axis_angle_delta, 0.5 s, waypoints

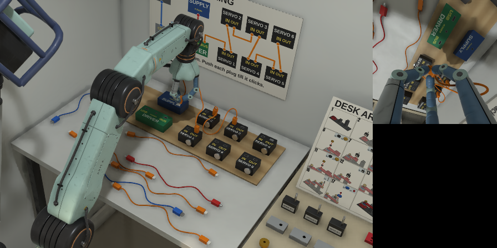R 572 42 157, 3 4 -100, 100 0 3, 16, tips 0 -22 146, 12 -5 143, -12 -5 142. Base. Camera -564 -673 1152, 66 40 -64, 56 -83 5

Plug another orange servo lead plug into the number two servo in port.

position: 8.8 -3.0 -2.3; rotation: 0.01 -1.00 0.00 22.2; gripper: 2.5; thumb: 0.0 0.0 0.0; index: -3.0 -0.4 -2.0; middle: 2.9 -0.4 -1.9
